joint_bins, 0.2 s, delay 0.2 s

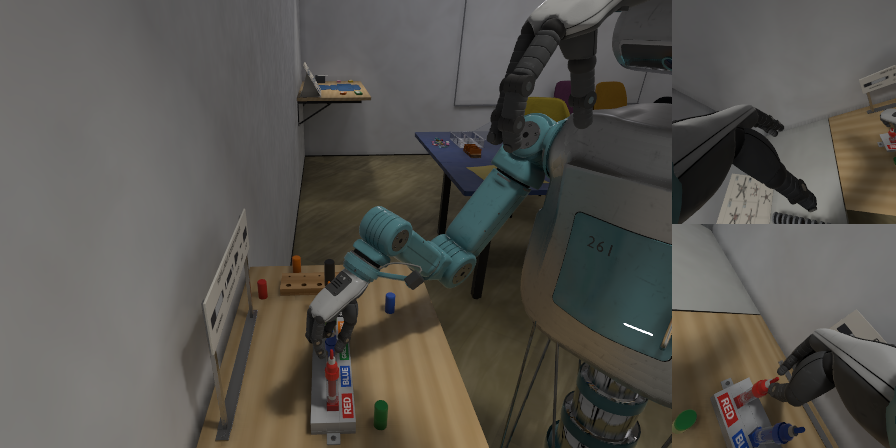R joints 30 13 -9 108 9 -89 15, 548 -230 964, 8 2 -100, 100 -3 8, 7, tips 15 31 124, 15 63 126, 6 43 74. L joints 123 7 -60 75 72 -115 61, 471 27 1383, 0 0 -100, -100 0 0, 96, tips 15 12 123, 21 -106 124, 4 -106 125. Torso joints 350. Base. Camera 834 252 1465, -48 -77 -43, -85 53 -1

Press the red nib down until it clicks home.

135 129 125 120 130 130 130 20 128 128 128 128 128 128 128 128 128 128 128 128 128 128 128 127 255 128 128 128 128 128 128 128 128 128 128 128 128 128
